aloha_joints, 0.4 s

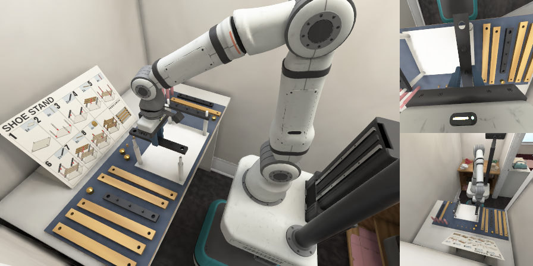R joints -9 6 119 0 55 11, 458 64 1060, 0 -1 -100, 2 100 -1, 25. Torso joints 503. Base. Camera 198 428 1572, 20 -64 -74, -93 -35 6
[-0.163, 0.105, 2.084, -0.008, 0.952, 0.188, 0.23, 0.503, 0.000, 0.000, 0.000]

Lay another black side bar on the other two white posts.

[-0.199, 0.114, 2.083, -0.001, 0.943, 0.220, 0.14, 0.503, 0.000, 0.000, 0.000]
